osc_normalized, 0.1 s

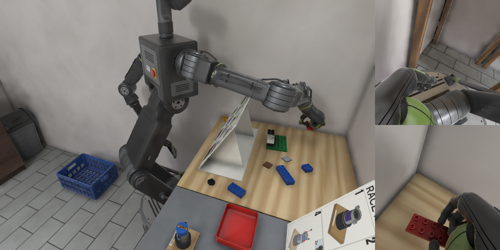R 553 -408 869, 12 21 -97, 64 -76 -8, 16, tips 17 24 107, 17 66 108, 6 44 64, -10 41 58, -22 41 52. L -9 111 556, -35 -70 -63, -94 27 21, 96, tips 15 12 123, 21 -106 124, 4 -106 125, -12 -107 122, -28 -104 102. Base. Camera -365 -948 1464, 37 76 -53, 89 -46 -4

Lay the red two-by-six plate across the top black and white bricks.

[-0.044, 0.038, 0.039, -0.002, 0.039, 0.205, 0.98, 0.000, 0.006, 0.000, 0.000, 0.000, 0.000, 0.000, 0.000, 0.000, 0.000, 0.000, 0.000, 0.000, 0.000, 0.000, 0.000, 0.000, 0.000, 0.000, 0.000, 0.000, -1.00, 0.000, 0.000, 0.000, 0.000, 0.000, 0.000, 0.000, 0.000, 0.000, 0.000, 0.000, 0.000, 0.000, 0.000, 0.000, 0.000, 0.000, 0.000]
